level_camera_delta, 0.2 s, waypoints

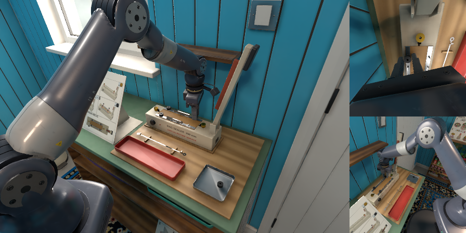R 59 495 685, 2 100 4, -31 4 -95, 24. Base. Camera 600, -3 59 81, 100 6 0

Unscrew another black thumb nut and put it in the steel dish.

R500500500499479499492 B500500500
